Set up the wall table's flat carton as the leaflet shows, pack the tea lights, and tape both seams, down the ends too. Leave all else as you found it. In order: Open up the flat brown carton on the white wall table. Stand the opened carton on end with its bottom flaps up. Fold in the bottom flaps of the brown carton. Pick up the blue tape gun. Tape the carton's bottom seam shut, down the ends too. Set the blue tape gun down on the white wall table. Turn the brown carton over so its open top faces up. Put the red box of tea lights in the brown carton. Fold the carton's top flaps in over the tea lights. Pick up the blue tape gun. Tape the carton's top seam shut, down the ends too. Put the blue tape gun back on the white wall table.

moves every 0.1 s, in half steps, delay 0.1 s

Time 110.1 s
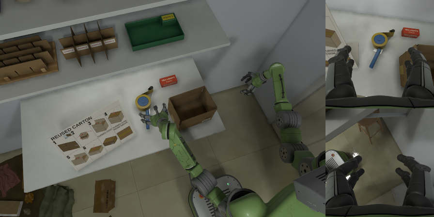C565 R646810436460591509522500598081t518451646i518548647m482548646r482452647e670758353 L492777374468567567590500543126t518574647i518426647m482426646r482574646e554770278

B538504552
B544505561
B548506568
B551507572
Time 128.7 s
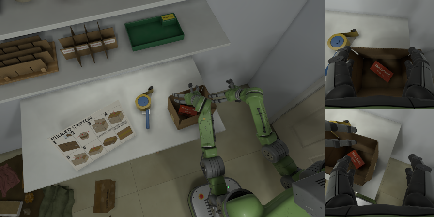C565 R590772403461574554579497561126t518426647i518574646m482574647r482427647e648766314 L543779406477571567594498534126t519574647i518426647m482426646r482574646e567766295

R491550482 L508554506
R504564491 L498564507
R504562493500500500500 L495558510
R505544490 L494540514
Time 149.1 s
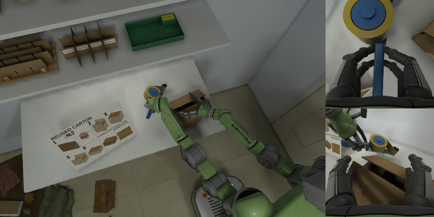C565 R543795395417529547549500587126t519426646i518574646m482574647r482425646e649785310 L492804400477589540586538466016t518515646i518483646m482483646r482515645e547762310

R504542493502500506500r500501500 L591444549490532536500
R504542493504500507500r500501500 L596446545492530536500
R505544495 L600450544492530536500
R503536495501498502500r500499500 L601456542491532534500
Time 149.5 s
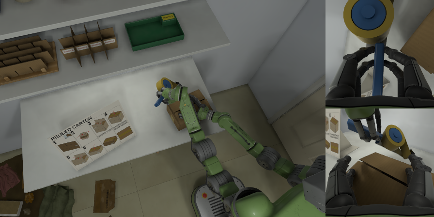C565 R543801394416524548550500587126t519426646i518574646m482575647r482427647e650789309 L510793410462584539563554444016t518515646i518484647m482483646r482515645e559761316

L603458541490532532500
R503522497498498499500m500499499 L605460539490530532500
L608460536491532534500
Rr500498499 L608464529489532534500
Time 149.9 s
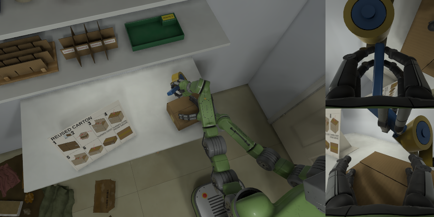C565 R544803394415521549550500587126t519426646i518574646m482574647r482427647e650791308 L530785419451577541534560428016t518515646i518484646m482483646r482515645e572759320

Rm500499500 L612464526489534534500
Rr500498500 L612466522487534535500
Rm500499501 L612468520485534535500
L613470517484534538500
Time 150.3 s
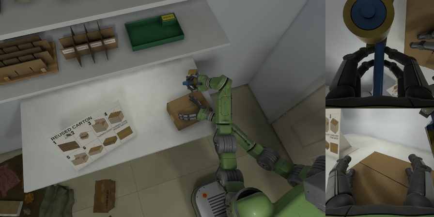C565 R544803395415521549550500587126t519426646i518574646m482574646r482427647e650791308 L552778425444568547501557418016t518515646i518484646m482483646r482515646e585758322

Rm500500501r500498499 L612472514484536538500
R500520494 L613476509482538540500
L614476505481538543500
L611480502477538544500
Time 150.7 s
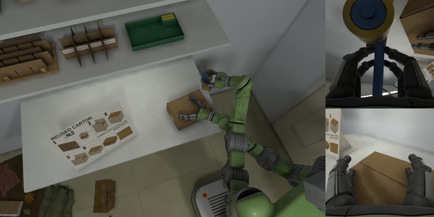C565 R544803394415521549550500587126t519426646i518574646m482573647r482427647e650791308 L575772429439558554465541416016t518515646i518484646m482483646r482515646e599756322

L611480502474540547500
Rr500497498 L610486498471542552500
L607488494468542555500
L597498491461544559500
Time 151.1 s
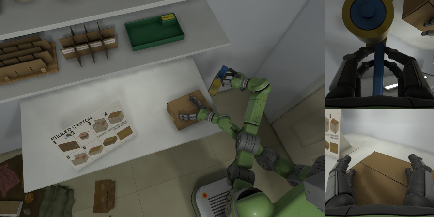C565 R544803394415521549550500587126t519426646i518574646m482574647r482427647e650791308 L601768429437546562431502428016t519515646i518484646m482483646r482515646e614753320

L587506492457544560500i500536478r500468482
Rm500501500r500497499 L562520493455538554500
L536524496460530543500
L512518497476518526500
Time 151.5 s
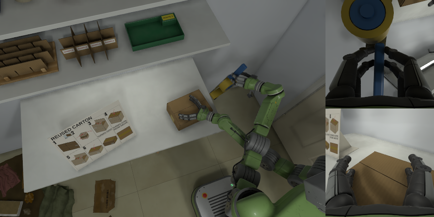C565 R544803394415521549550500587126t519426646i518574646m482573647r482426646e650791308 L617770429438541567422459453015t519515646i518483646m482484646r482515646e620750319

hold
L497498497498500501500
hold
hold
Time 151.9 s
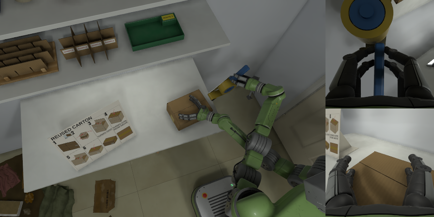C565 R544803394415521549550500587126t519426646i518574646m482573647r482427647e650791308 L618772428438542567424445464015t519515646i518483646m482484646r482515646e620750319

Rm500502499r500496498 L498498499501500502500
hold
L495512497
Rr500496499 L488540495499500502500
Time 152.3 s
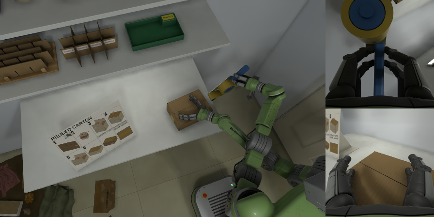C565 R544803394415521549550500587126t519426646i518574646m482573647r482426646e650791308 L618772429438541567425445464015t519515646i518483646m482484646r482515646e621750319

L482560495497500503500
L477562494497500505500
L479550493495504510500
L483530492488508516500
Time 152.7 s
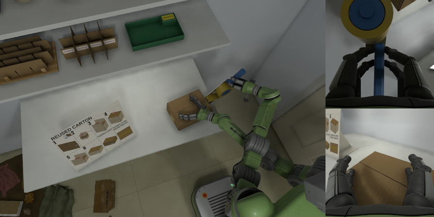C565 R544803394415521549550500587126t519426646i518574646m482573647r482426647e650791308 L616783428437541566426443465016t519515646i518483646m482484646r482515646e619755318

Rm500503499r500496498 L488510493483510521500
L492502494478512525500
L493498496479510523500t499477488i500536479m500532482r500466481
L493496496487506514500i500536480m500530484r500464480
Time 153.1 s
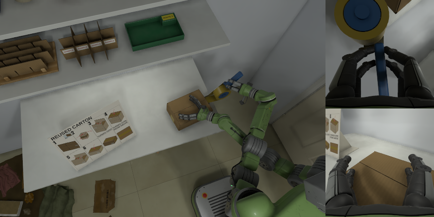C565 R544803394415521549550500587126t519426646i518574646m482573647r482426647e650791308 L614787427437540566431431476016t519514646i518483645m482486644r482518647e618757317

L493498496i500535481m500528485
Rm500504498
L493494496504496499500
L493490498515490487500i500535482m500527487r500462479
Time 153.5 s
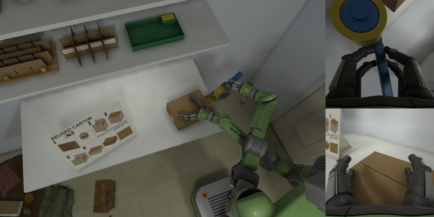C565 R544803395415521549550500587126t519426646i518574646m482573647r482426647e650791308 L614787427437541566433428481016t519515646i518483644m482487644r482519647e618757317

L495480497518486484500
L497466497514490490500t499475487m500528486r500462478
L499460498504498499500m500530484
L499466496494504508500
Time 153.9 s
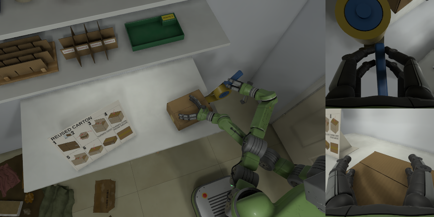C565 R544803394415521549550500587126t519426646i518574646m482574646r482426647e650791308 L613784427436540566429437469016t519515646i518484645m482485645r482517647e618757317

L497476497485508515500
Re501502502 L495484497481510520500e499498502
Rm500504499 L493492496485508519500e498500501
L493496496491504513500e498502501
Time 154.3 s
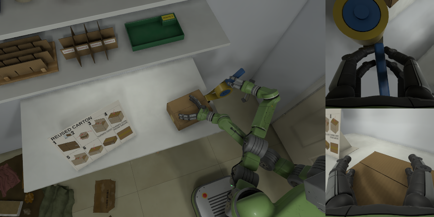C565 R544803394415521549550500587126t519426646i518574646m482574646r482426647e650791308 L614779427437541566432430477016t519514646i518483645m482486645r482517647e618755317

L493496496496502507500
Rr500496498 Lm500528486
L491496496503496497500
L493494496518488482500
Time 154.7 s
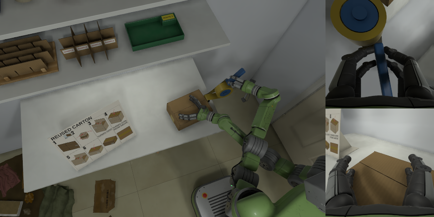C565 R544803394415521549550500587126t519426646i518574646m482574647r482426647e650791308 L614778427437541566434428481016t519514646i518482645m482487644r482518647e618756317

L486480494525484472500
L476460488526488466500m500530485r500462477
L462438482522494462500m500532483r500464478
Rm500504497r500495498 L447432474519498459500
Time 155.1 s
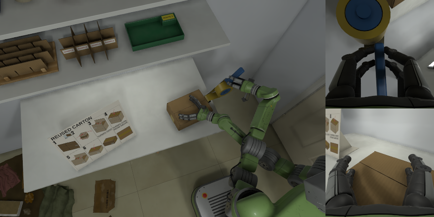C565 R544803394415521549550500587126t519426646i518574646m482574647r482426647e650791308 L611773426440543568422448464016t518514646i518483645m482484645r482516646e614760314

L430432466521498457500
L416438460522498454500
L406448456522500452500
Rm500504499 L403452453524500452500
